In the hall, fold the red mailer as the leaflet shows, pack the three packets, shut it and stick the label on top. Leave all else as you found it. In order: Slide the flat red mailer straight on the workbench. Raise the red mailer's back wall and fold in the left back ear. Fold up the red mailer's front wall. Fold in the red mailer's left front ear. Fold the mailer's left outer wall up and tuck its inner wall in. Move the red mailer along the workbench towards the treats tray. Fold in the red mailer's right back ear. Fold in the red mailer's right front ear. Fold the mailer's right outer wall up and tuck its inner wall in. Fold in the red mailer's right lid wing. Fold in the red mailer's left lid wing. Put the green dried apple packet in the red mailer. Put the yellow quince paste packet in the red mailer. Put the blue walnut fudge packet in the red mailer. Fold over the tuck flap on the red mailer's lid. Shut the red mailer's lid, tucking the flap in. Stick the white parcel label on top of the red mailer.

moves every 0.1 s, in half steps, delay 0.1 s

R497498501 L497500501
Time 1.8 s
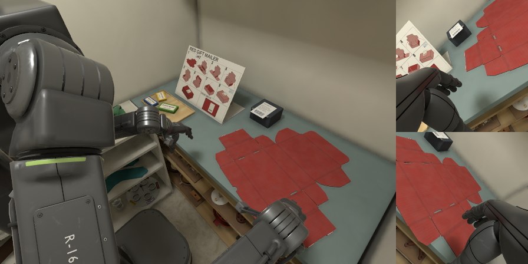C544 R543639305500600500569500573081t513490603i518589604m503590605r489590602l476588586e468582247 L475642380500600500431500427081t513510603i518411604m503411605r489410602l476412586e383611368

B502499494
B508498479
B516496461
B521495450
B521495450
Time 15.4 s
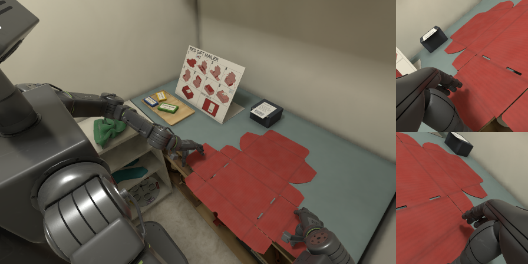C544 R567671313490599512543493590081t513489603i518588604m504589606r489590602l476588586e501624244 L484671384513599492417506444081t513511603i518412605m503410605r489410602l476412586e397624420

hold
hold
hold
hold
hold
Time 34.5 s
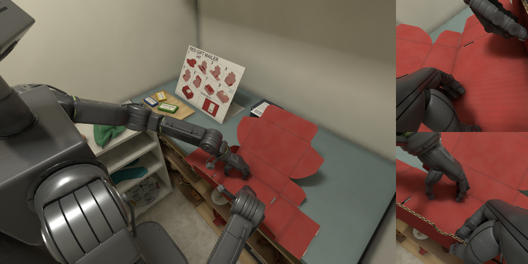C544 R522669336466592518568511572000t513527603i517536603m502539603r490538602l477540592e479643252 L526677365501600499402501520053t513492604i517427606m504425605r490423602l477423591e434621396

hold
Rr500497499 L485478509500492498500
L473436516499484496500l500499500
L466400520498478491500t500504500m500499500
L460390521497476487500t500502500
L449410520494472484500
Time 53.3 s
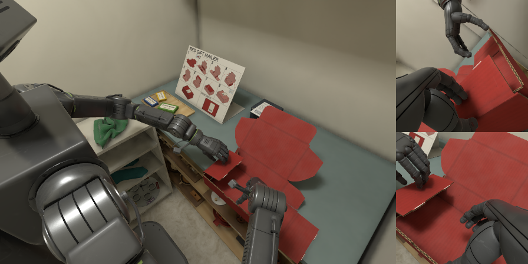C544 R529654334467593518559506580067t513500604i518579605m504579605r489579602l477580590e502618239 L509658371539592502420532551031t513482604i517439605m504439606r490438602l477437592e408623416

R580456526529522507500
R590454537526528521500
R591452540524528527500
R591452542524530527500
R591450542524530527500 Li500503500
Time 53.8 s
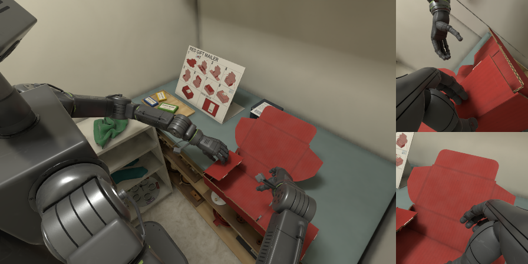C544 R548644341465583543572496569067t513500604i518579605m504579605r489579602l477580590e503621244 L509658371539592502420532551030t513482604i518440605m504439606r490438602l477437592e408623416

R591450542524530527500
R590450543524530527500 Li500502500
R592450544526530527500
R592450544524530527500 Li499502500
R592448544524530527500
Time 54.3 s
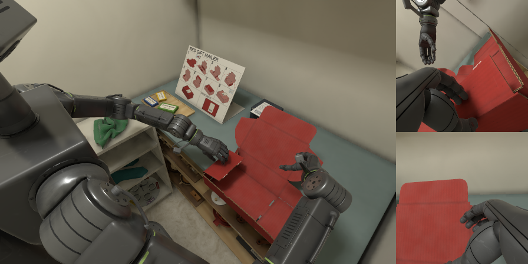C544 R570632351461563567587502549067t513500604i518579605m504579605r489579602l477580590e512623262 L509658371539592502420532551030t513482604i518440605m504439606r490438602l477437592e408623416

R590454545524530527500
R580488551529528526500 Li500501500
R568526556531526524500
R554554563531522522500
R534562570528520519500 Li500501500
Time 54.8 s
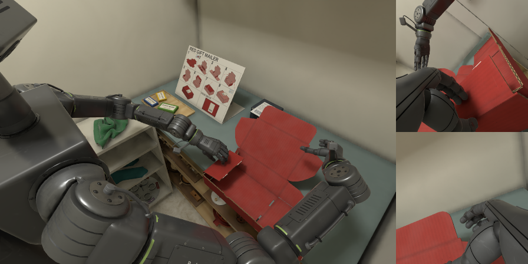C544 R587630363465540585594511534067t513500604i518579605m504579605r489579602l477580590e516622281 L509658370538592502420532551030t513482604i518440605m504439606r490438602l477437592e408623416

R490546582517514513500
R446522583
R427490545502500500500 Li500501500
R431466497500494500500
R440452460500490500500l500498501 Li500499500
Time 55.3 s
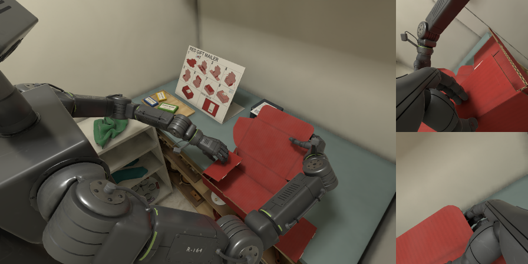C544 R581634376468531589595514530067t513500604i518579605m504579605r489579602l477580590e512627288 L509658371538592502420532551029t513482604i518441605m504439606r490438602l477437592e408623416

R443448446502488500500 Li500498500
R444448445502486500500l500499501 Lt500500501i500497500
R444448445500486500500
R445456441499482496500l500501500 Li500497501
R444464436499476489500 Lt499500500i500497501
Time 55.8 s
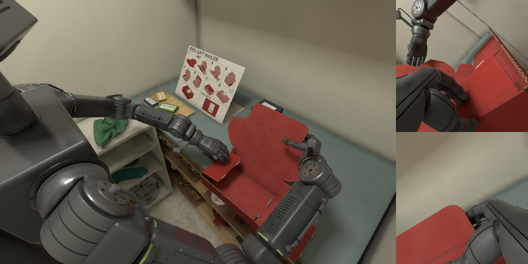C544 R570624365460531586592513537067t513500604i518579605m504579605r489579602l477578591e510629273 L509658371538592502420532551030t513482605i517441605m504439606r490438602l477437592e408623416

R443474432498470483500 Li501497501
R443478430497466481500 Li501497500
R443478430495464478500
R446480435495466478500
R460484455498476485500 Lt501500500
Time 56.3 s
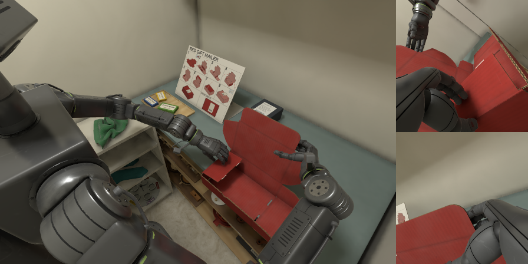C544 R558619350447539575583503556067t513500604i518579605m504579605r489579602l477580590e507628260 L509658371538592502420532551031t512482605i518439605m504439606r490438602l477437592e408623416

R477492476
hold
hold
hold
Li499500501
hold
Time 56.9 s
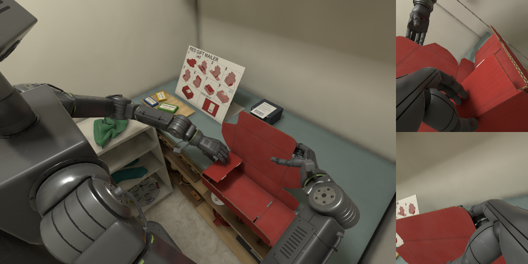C544 R554617345443542571578500562067t513500604i518579605m504579605r489579602l477580590e506627256 L509658371538592502420532550032t513483605i518438605m504439606r490438602l477437592e408623416

R496498499
R496496499 Li500501500
hold
hold
R496498499
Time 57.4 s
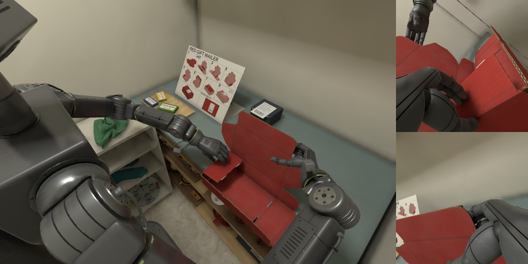C544 R554617345443542571578500562067t513500604i518579605m504579605r489579602l477580590e506627256 L509658371538592502420532550031t513482605i517438606m504439606r490438602l477437592e408623416

Li500501500
hold
R491500494503500497500 Li500502500
R481504485506500491500 Li500502499
R473506477512500486500
R468508473515500483500 Li500502499
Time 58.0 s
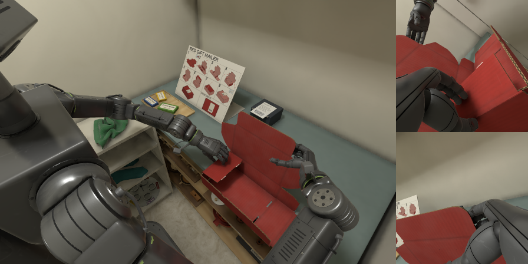C544 R553617344444542572578498562067t513500604i518579605m504579605r489579602l477580590e504628255 L509658371538592502420532550031t513483605i518438606m504439606r490438602l477437592e408624416

R472506479514500485500
R481504487
Ri500499500
hold
Ri500499501 Li500503500
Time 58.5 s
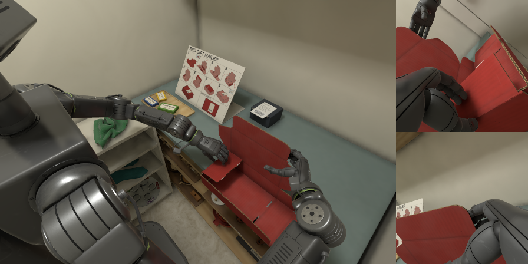C544 R548619340448541575578486561067t513500604i518579605m504579605r489579602l477580590e497632251 L509658371538592502420532550031t513483605i517438605m504439606r490438602l477437592e408624416

hold
Lt500499499
hold
R498498501
hold
Ri500500499 Li501503500
R496498501
Lt499499501
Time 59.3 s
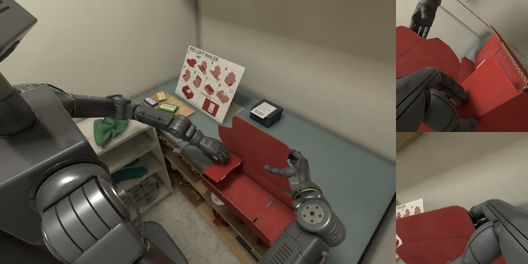C544 R549619340448541575578486562066t513500604i518578606m504579605r489579602l477580590e497632252 L509658371538592502420532550031t513482604i518439605m504439606r490438602l477437592e408624416

Lt500500501
L496502499502502500500
L498510501509512498500
L500520502517524498500
L503528505529524499500i500502500
L505530503536518503500
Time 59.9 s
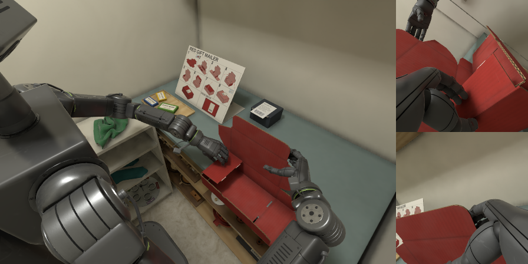C544 R548619340448541575578486562066t513500604i518578605m504579605r489579602l477580590e497632251 L509659371539592503423531556031t512483605i518439606m504439606r490438602l477437592e409622417

L507530504543510503500
L510530502545504503500
L511534505546498497500i499502499
L511538507544494490500
L511540507543492486500
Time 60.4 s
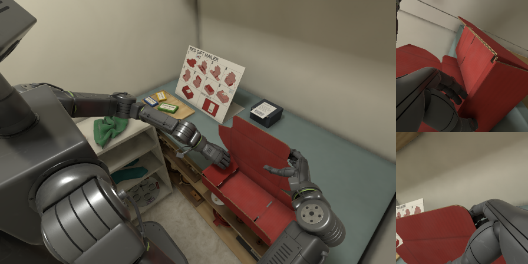C544 R548619340448541575578486562066t513500604i518579605m504579605r489579602l477580590e497632252 L511666372539588527428511568031t513483605i518439606m504439606r490438602l477437592e415621414

L508538508541492486500t500499500i500501500m500503500r500503500l500503500
L505526505530494489500i500499501m500506500r500505500l500505500
L499514504
L497512503t501497500i500501500m500501500r500505500l500505500
L499512504502500499500t503483496i500509498m500504498
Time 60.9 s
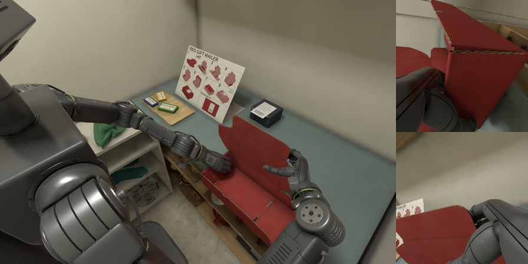C544 R548619340448541575577486562066t513500604i518579605m504579605r489579602l477580590e497632252 L513671374544575549426500567031t511483605i517438606m504442606r490442602l477441592e415627408

L499510504t504469489i500517495m500508496
L497508503t505464483i500521493m500512495
Ri500500501 L497504503502500499500t505470485r500506498
Lt505469485i499520493m500513495l500502500
L497504503
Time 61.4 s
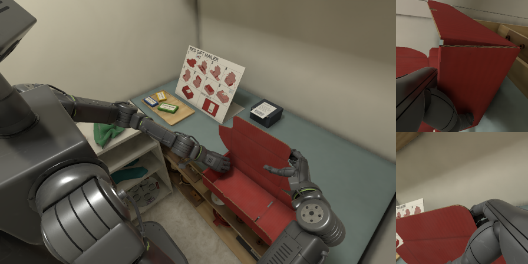C544 R548619340448541575578486562067t513500604i518579605m504579605r489579602l477580590e497632252 L513672375545575549426500567017t512473603i518442604m503444604r489446602l477444592e414627409

Lm501512496
Ri500499500 L497504503500500500500r501505499
L497504503
L497504503t504473486i501513495m500508497
L498504501500502500500t504471486i501515495m500510497r501505498l500501500
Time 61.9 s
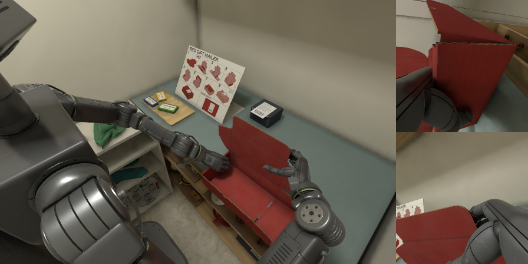C544 R548619341448541575578486562067t513500604i518579606m504579605r489579602l477580590e497632252 L513672376545574549427500568009t512470602i516449603m504448603r490449601l477446592e414627409

L498504501t504474487r501506498l500503500
L496504501t504474487i500514495m501510497l500504500
Lt504474486m501510496
Li500514494r500506498
Ll500503499
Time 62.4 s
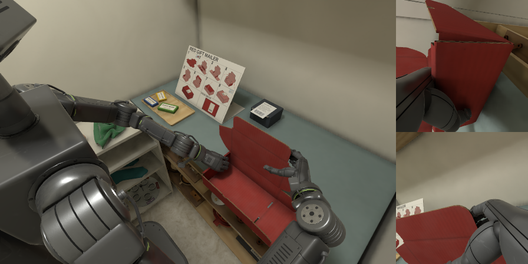C544 R548619340448541575578486562066t513500604i518578606m504579605r489579602l477580590e497632252 L512672376545574549427499569004t512467602i517451603m504450604r490449601l477449592e414627410

hold
hold
R502498507 L504506507t503480491i499509496m499506498r500505498l501502500
R510498511 L512506511t503487495i499506498m499504499r500504499l501501500
R515498516 L517506515499500498500t502491497i499503499m500503499
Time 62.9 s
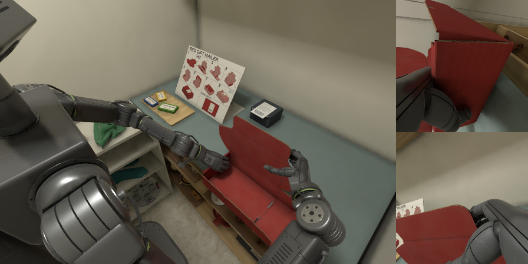C544 R549619341448541575577486562066t513500604i518578606m504579605r489579602l477580590e498632252 L513672376546574549427499569004t512468602i518451603m504450604r489450601l477449592e414627410

R516500517 L519508515t502494499i499502500
R511500513 L514512512t501496499i500501500
L508516508t501496499i500499500m500502499r501503499
L503518505t501496499m500501500
L501522504t502496499m500499501r500501500
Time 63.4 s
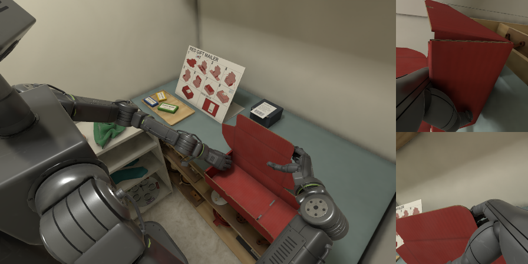C544 R551619343448541575577486562066t513500604i518578606m504579605r489579602l477580590e500632255 L516673378546574548428500569007t512471603i517451604m504451604r490451601l477450592e416626409

L501528504t502494499i500499501r500499501
L501530504m500501500l499500500
L500528506502500499500m500501500
hold
hold
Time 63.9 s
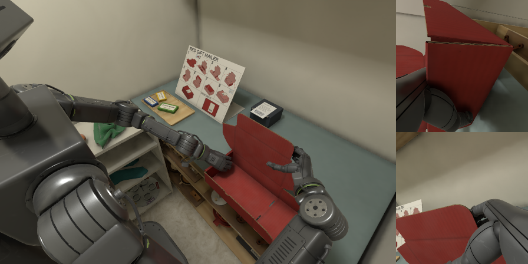C544 R551619343448541575577486562066t513500604i518578606m504579605r489579602l477580590e500632255 L516674377544577547427500569008t511471604i517450605m504451605r490450602l477450592e417626409

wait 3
R503502503
R505502503
Lt502494499
hold
hold
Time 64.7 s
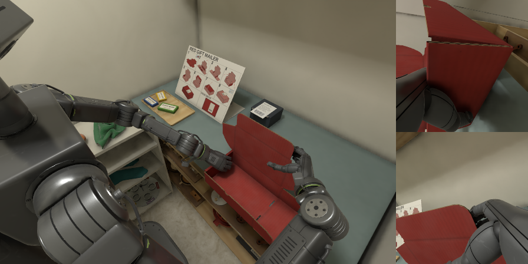C544 R551619343448541575577486562066t513500604i518578606m504579605r489579602l477580590e500632255 L516674377544577547427500569008t511471604i517450605m504451605r490450602l477450592e417625409

Rt500502500i500501500m500499500r500499500 L500508506
R503500505t500503500r500498500l500498501 L498496510t503485494i500505498m500503499r500502500l500501500
R503500505t500512501i500496501m500497500 L480494530t505473487i500511495m500506497r500503499e474496522
R503500505t500502500i500499500m499500500 L460496554t506467480i499515493m500509495r500505498l501502500
Rt500508500i500497500m500497500 L441496570t505469482m500510495r500506498
